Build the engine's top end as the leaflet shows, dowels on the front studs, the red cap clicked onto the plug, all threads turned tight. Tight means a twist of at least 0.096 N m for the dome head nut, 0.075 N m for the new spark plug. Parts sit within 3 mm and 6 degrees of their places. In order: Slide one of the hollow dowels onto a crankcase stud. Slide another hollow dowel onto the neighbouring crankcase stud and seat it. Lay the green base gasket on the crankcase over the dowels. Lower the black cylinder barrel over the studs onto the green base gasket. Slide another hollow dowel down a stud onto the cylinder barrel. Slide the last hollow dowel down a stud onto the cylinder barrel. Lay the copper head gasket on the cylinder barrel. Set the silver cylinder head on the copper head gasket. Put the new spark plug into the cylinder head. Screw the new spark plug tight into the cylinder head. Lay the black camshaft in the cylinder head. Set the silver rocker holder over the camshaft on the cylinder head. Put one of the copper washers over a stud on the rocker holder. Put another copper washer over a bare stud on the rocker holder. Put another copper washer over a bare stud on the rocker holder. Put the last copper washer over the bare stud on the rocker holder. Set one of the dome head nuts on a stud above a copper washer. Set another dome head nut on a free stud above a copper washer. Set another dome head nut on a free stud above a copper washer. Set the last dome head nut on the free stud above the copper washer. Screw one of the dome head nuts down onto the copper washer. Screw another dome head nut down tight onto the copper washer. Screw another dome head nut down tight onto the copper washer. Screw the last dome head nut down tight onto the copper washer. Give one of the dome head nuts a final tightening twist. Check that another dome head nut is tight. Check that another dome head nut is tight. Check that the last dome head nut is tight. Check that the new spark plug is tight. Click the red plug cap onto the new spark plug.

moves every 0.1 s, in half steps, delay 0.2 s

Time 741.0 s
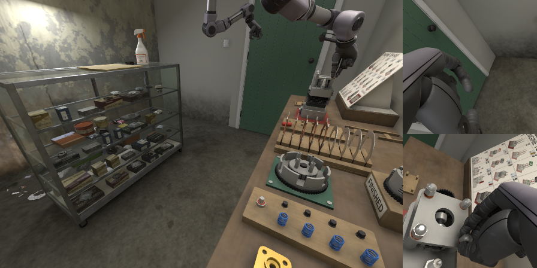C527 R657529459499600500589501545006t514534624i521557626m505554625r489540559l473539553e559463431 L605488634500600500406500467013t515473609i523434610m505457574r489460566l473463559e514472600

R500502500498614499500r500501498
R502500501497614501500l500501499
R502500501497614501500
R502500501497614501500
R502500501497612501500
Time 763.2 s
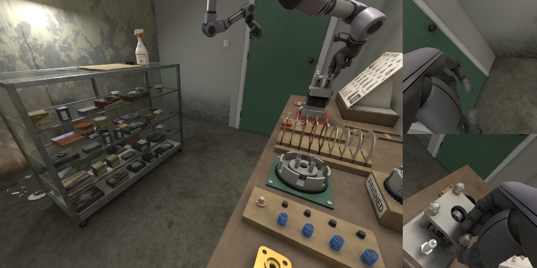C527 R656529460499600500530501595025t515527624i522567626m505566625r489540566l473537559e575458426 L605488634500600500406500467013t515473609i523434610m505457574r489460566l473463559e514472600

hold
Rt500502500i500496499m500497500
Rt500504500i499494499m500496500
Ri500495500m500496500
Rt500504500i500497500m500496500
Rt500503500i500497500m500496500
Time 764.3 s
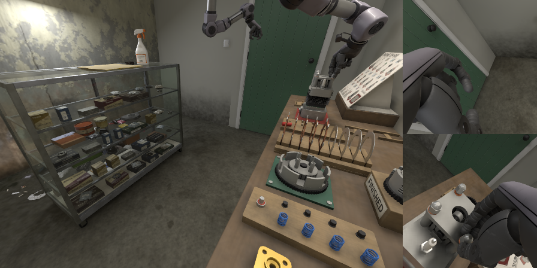C527 R656529459499600500527500596010t515533624i521559625m505558625r489540566l473537559e576458426 L605488634500600500406500467013t515473609i523434610m505457574r489460566l473463559e514472600

Rt503526489i499485494m500489493r500500497l500500497
Rt502523490i499487495m500490494
Rt503525489i499486494m500489494r500500497
Rt503526489r500500497l500500498
Ri499486494m500488493l500500498
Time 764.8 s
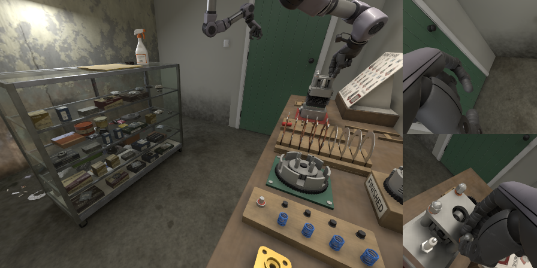C527 R656529459499600500527500596006t515536623i521557625m505556625r489540563l473537556e576458426 L605488634500600500406500467013t515473609i523434610m505457574r489460566l473463559e514472600

Rt504527488i499485494r500500497l500500498
Rm500487493r500501497l500501498
R500498500500504500500t504529487l500501498
R500500500498514499500t504529486i499484493m500486492r500501498l500501498
R500500500498520499500t504530486r500501498l500501498
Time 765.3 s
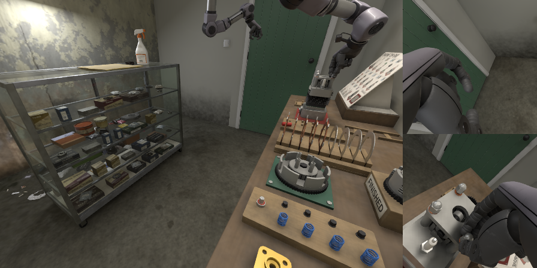C527 R656529459499600500528500596006t515536623i521557625m505556625r488540558l473538554e576458426 L605488634500600500406500467013t515473609i523434610m505457574r489460566l473463559e514472600

R502498501500520500500t505530485i499483493
R502498501500520500500t505530485m500485492r500501499l500501499
R502498501500520500500t505531484m500485491r500502499l500501499
R502498501500520500500i499482492m500484491
R502498501500520500500t505532484
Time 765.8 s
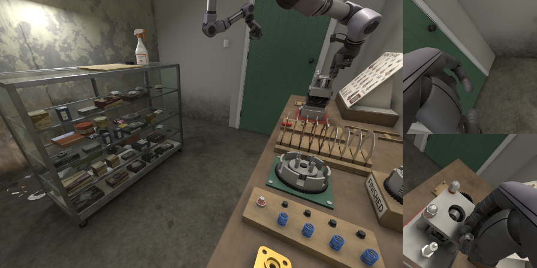C527 R656529459499600500546500589005t514537623i521557625m505556625r488542556l472540551e571458425 L605488634500600500406500467013t515473609i523434610m505457574r489460566l473463559e514472600

R502498501500520500500t506534482i498481491m500483490
R502498501500520500500
R502500501500520500500
R502498501498520499500
R502498501498520499500
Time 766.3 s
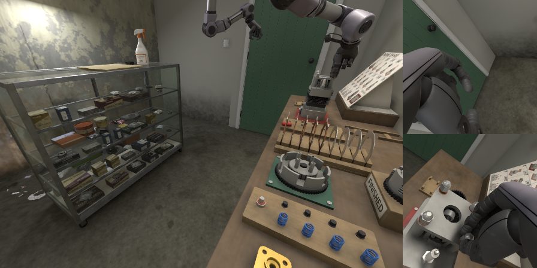C527 R656529459499600500560500580005t514537623i521557625m505556625r488543555l472540551e568458425 L605488634500600500406500467013t515473609i523434610m505457574r489460566l473463559e514472600

R502498501500520500500
R502498501500520500500
R502498501500520500500
R502498501500520500500
R503500499500520500500
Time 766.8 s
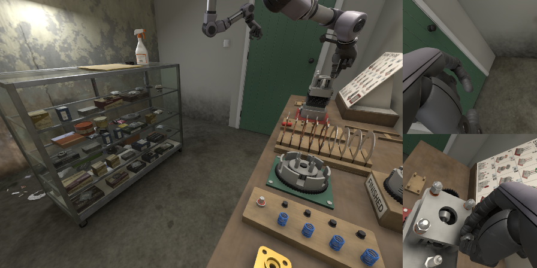C527 R656529460500600500574500567005t514537623i521556625m505557625r488543555l472540551e564460426 L605488634500600500406500467013t515473609i523434610m505457574r489460566l473463559e514472600

R503500499498520499500
R503498499497520501500
R503498499499520502500
R503500499500520500500
R503500499498520499500
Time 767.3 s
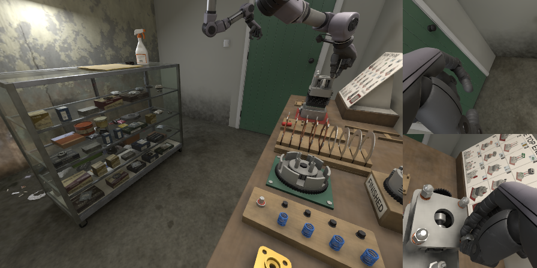C527 R656529460499600500586501552005t513536623i521556624m505557625r488543555l472540551e560462429 L605488634500600500406500467013t515473609i523434610m505457574r489460566l473463559e514472600

R503500499498522499500t508535482i499483493m500481489
R503500499499522502500
R503498497499520502500
R503500497498516499500
R501500498498508499500t510535481i499484492
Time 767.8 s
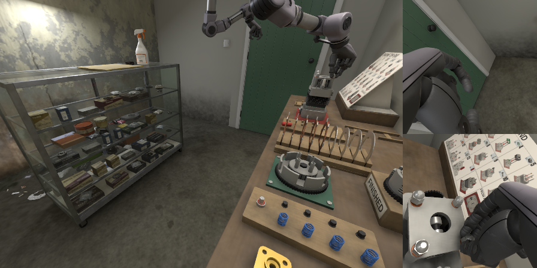C527 R656529460499600500595501532005t512536623i521555625m505557625r488543555l472540551e556465434 L605488634500600500406500467013t515473609i523434610m505457574r489460566l473463559e514472600

hold
hold
hold
R503500499499506502500
R503498499499512502500
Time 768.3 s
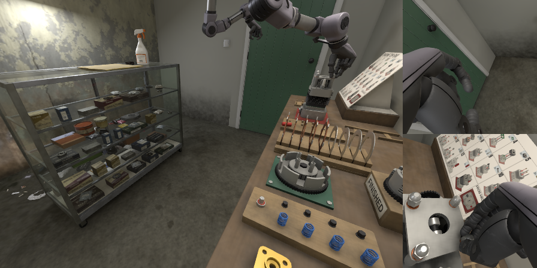C527 R656529460500600500596500529005t514536623i521556625m505557625r488543555l472540551e556466435 L605488634500600500406500467013t515473609i523434610m505457574r489460566l473463559e514472600

R503498499500514500500
R503500499500516500500
R503498499500516500500
R503498499500514500500
hold
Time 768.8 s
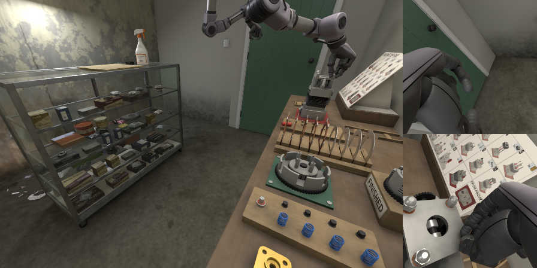C527 R656529460499600500598501518005t514536623i521555625m505556625r488543555l472540551e555467438 L605488634500600500406500467013t515473609i523434610m505457574r489460566l473463559e514472600

hold
R503498499500508500500
R503498499500512500500
R503498499499514502500
R503498499499514502500
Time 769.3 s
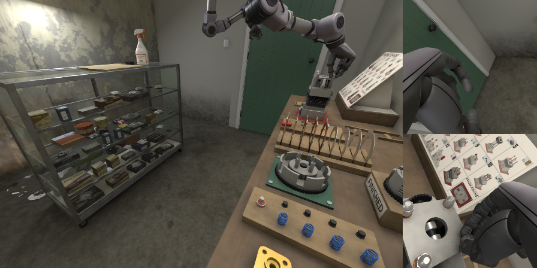C527 R656529460500600500599500510005t514536623i521555625m505557625r488543555l472540551e554468440 L605488634500600500406500467013t515473609i523434610m505457574r489460566l473463559e514472600

R503498499498516499500
R501498498498514499500
R503498499500508500500
hold
Rt510535481m500481488
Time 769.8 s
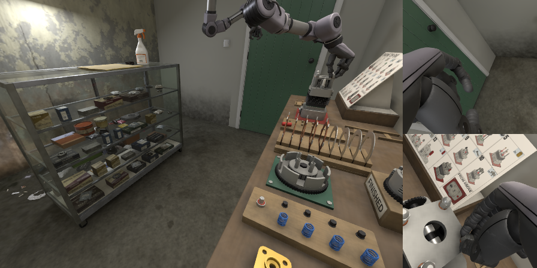C527 R657529460500600500600500498005t513536623i521555624m505557625r488543555l472540551e553469444 L605488634500600500406500467013t515473609i523434610m505457574r489460566l473463559e514472600

hold
R501498498500502500500
R501498498500508500500
R503498499500516500500
R503498499499518502500
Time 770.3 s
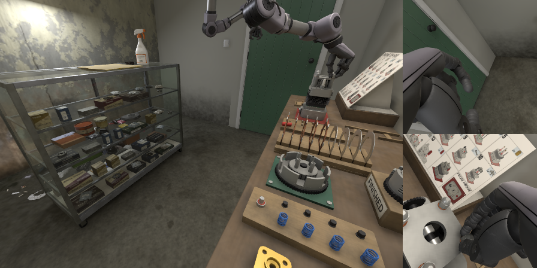C527 R657529460500600500600500497005t514536623i521556625m505557625r488543555l472540551e553469444 L605488634500600500406500467013t515473609i523434610m505457574r489460566l473463559e514472600

R503498499500518500500
R501498498500512500500
hold
hold
hold
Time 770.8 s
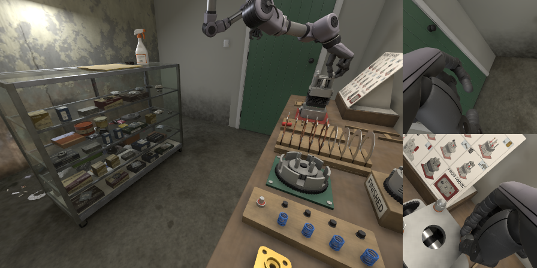C527 R657529460500600500599500484005t514536623i521555624m505557625r488543555l472540551e553470447 L605488634500600500406500467013t515473609i523434610m505457574r489460566l473463559e514472600

R501498498500506500500
R503498499500514500500
R503498499499516502500
R501498498499516502500
R501498498500516500500
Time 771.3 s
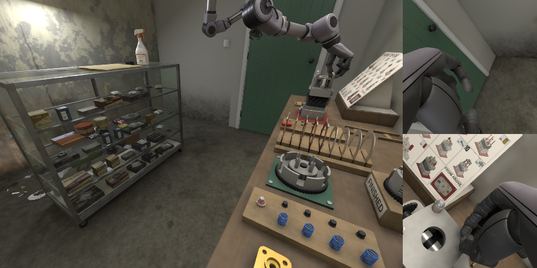C527 R657529460499600500597501477005t514536623i521555624m505557625r488543555l472540551e554471450 L605488634500600500406500467013t515473609i523434610m505457574r489460566l473463559e514472600

R501500498498516499500
hold
hold
R502498496
hold
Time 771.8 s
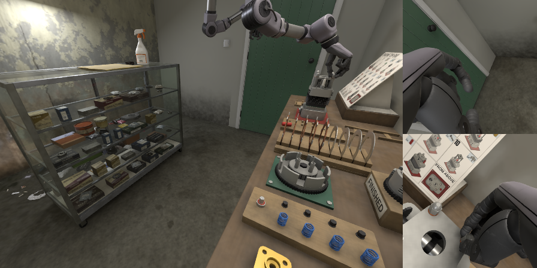C527 R657529460500600500595500468005t514536623i521555624m505557625r488543555l472540551e554472452 L605488634500600500406500467013t515473609i523434610m505457574r489460566l473463559e514472600

R502498496500502500500
R502498496500508500500
R502498496499514502500
R502498496499516502500
R502498496500514500500t511535481i499484493
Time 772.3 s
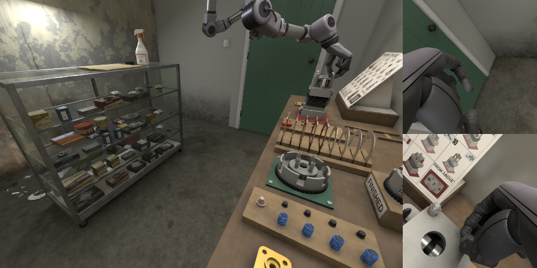C527 R657529460500600500594500465005t514536623i521555624m505557625r488543555l472540551e554472453 L605488634500600500406500467013t515473609i523434610m505457574r489460566l473463559e514472600

R502498496500510500500
hold
hold
R502500496500506500500
R502500496500510500500
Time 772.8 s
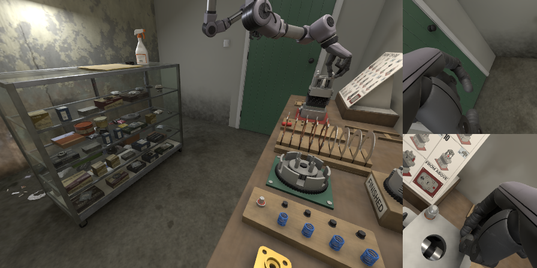C527 R657529460500600500590500457005t514536623i521555624m505557625r488543555l472540551e555473455 L605488634500600500406500467013t515473609i523434610m505457574r489460566l473463559e514472600

R501498498499512502500
R502498496499514502500
hold
R498498495t501529485i499484493m500477486
Rt496523487i498481491m500483490
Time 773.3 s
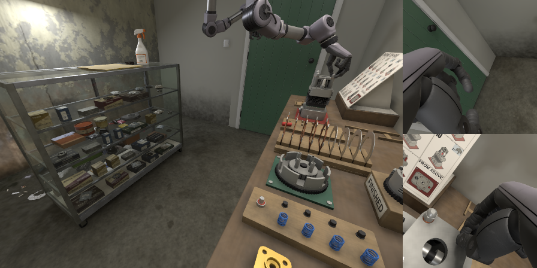C527 R658530460500600500586500449000t525548619i521555625m505554624r488543555l472540551e556473457 L606488634500600500406500467013t515473609i523434610m505457574r489460566l473463559e514472600

R492502503m500487493
R492502503
R492496503m500487492
R492488503
R492482503
R493478506i498478490
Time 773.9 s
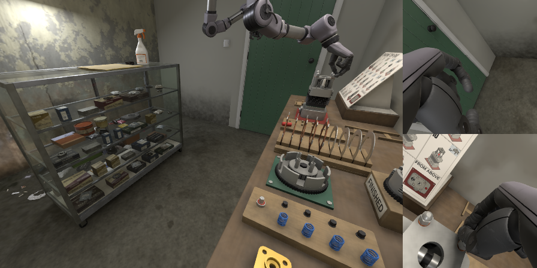C527 R658528459500600499586500449000t524551619i521557625m505551623r488543555l472540551e556473457 L606488634500600500406500467013t515473609i523434610m505457574r489460566l473463559e514472599

R497478505t500521487i498476490m500496498
R500482500m500499501
Rt495489506i500496500m500512510r501497511l501498509
Rt495492506i499493500
Rt496494503i500495498m500509506
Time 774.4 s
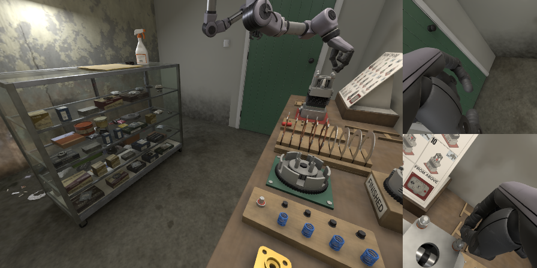C527 R657523460499600500586500449000t520551619i521557626m505538616r488543555l472540551e555473456 L605488634500600500406500467013t515473609i523434610m505457574r489460566l473463559e514472600

Rt499505498i499491496m500499500r500500498l500501499
Rt498501500i500494498m500501501r500500497l500500497
Rt499501500r500500497
Rm500502501r500501498l500500498
Rt499501499
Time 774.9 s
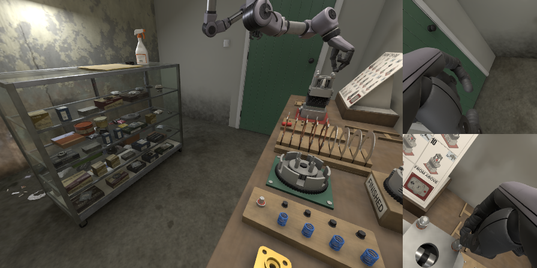C527 R657523460499600500586501449000t517545623i521555626m505546623r489540563l473538557e555473456 L605488634500600500406500467013t515473609i523434610m505457574r489460566l473463559e514472600

hold
R498498499501500498500
hold
R500500500
hold
Ri500496498
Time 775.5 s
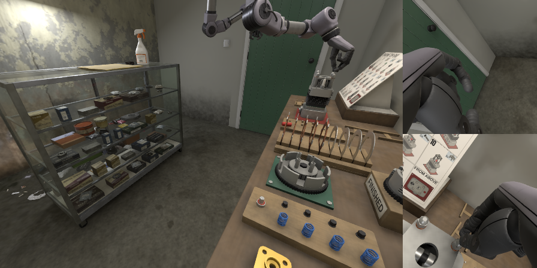C527 R657523459500600500586500449000t517544623i521554626m505547624r488541561l473538555e555473455 L605488634500600500406500467013t515473609i523434610m505457574r489460566l473463559e514472600

Rt499501500m500503501
Rt498494500i500502499m500508501r500499502l500500501
Rt498486501i501510500m500516502r500499504l500499503
Rt498483501i501513500m500518502r500499505l500499504
hold
